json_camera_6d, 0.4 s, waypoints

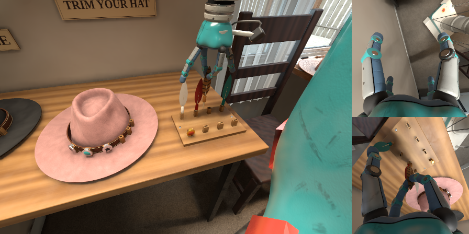R 87 -116 412, -2 74 67, -92 25 -29, 126, tips 0 -80 120, 6 0 122, 0 75 122, -5 0 122. L -487 91 -204, 0 76 65, 65 -49 58, 126, tips 0 73 123, 73 0 123, 0 -73 123, -73 0 123. Base. Head -50 40. Camera 353, 0 -76 -65
{"right": {"position": [0.087, -0.116, 0.412], "rotation": [0.385, 0.628, -0.677, -0.923, 0.248, -0.295], "gripper": 0.126, "thumb": [0.000, -0.080, 0.120], "index": [0.006, 0.000, 0.122], "middle": [0.000, 0.075, 0.122], "ring": [-0.005, 0.000, 0.122]}, "left": {"position": [-0.487, 0.091, -0.204], "rotation": [-0.761, -0.419, 0.495, 0.649, -0.492, 0.580], "gripper": 0.126, "thumb": [0.000, 0.073, 0.123], "index": [0.073, 0.000, 0.123], "middle": [0.000, -0.073, 0.123], "ring": [-0.073, 0.000, 0.123]}, "base": [0.000, 0.000, 0.000], "head": [-0.864, 0.704]}

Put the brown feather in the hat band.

{"right": {"position": [-0.018, -0.084, 0.381], "rotation": [0.630, 0.516, -0.580, -0.776, 0.409, -0.479], "gripper": 0.126, "thumb": [0.000, -0.079, 0.121], "index": [0.000, 0.000, 0.118], "middle": [0.000, 0.075, 0.123], "ring": [0.002, 0.000, 0.118]}, "left": {"position": [-0.487, 0.091, -0.205], "rotation": [-0.761, -0.419, 0.495, 0.649, -0.492, 0.580], "gripper": 0.126, "thumb": [0.000, 0.073, 0.123], "index": [0.073, 0.000, 0.123], "middle": [0.000, -0.073, 0.123], "ring": [-0.073, 0.000, 0.123]}, "base": [0.000, 0.000, -0.001], "head": [-0.863, 0.703]}
